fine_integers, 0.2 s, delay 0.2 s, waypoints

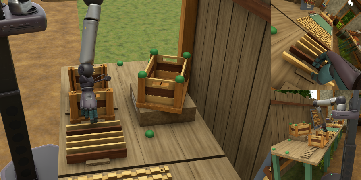R 249 -433 79, 1 0 -100, -25 -97 0, 21, tips 15 29 124, 23 64 125, 7 65 125, -10 40 66, -22 39 59. Base. Camera -93 -1647 977, 36 78 -51, 91 -42 1
24902,-43330,7949,31141,-3897,90,2081,1471,2867,12405,2329,6433,12523,661,6463,12504,-1005,4007,6618,-2154,3933,5932,0,0,0

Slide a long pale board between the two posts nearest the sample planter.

24842,-43364,4840,31144,-3831,93,1126,1471,3367,12405,2329,6033,12523,661,5963,12504,-1010,3998,6616,-2141,3952,5971,-42,-49,0
